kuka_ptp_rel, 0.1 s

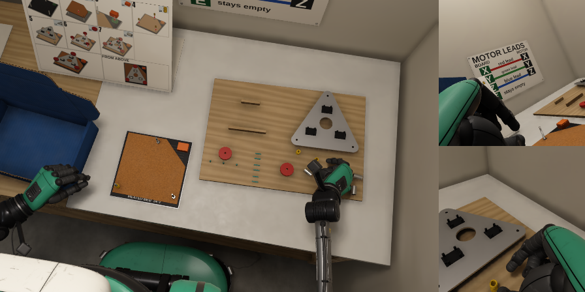R joints -22 49 12 104 20 -43 90, 453 -484 56, 50 28 -82, 48 -88 0, 11, tips 15 29 124, 15 65 126, 6 44 74, -10 40 66, -22 39 59. L joints -7 84 -48 131 -113 -33 172, 314 130 133, 43 -63 -64, -59 34 -73, 0, tips 15 -36 125, 16 -57 125, 6 -44 74, -10 -40 66, -22 -39 60. Torso joints 364. Base. Camera 124 -239 1146, 30 4 -95, 12 -99 0

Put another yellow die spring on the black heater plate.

R: PTP_REL {A1 1.17, A2 -0.36, A3 -1.01, A4 -0.58, A5 -0.58, A6 -0.10, A7 0.06}
R: GRIP(10.3)
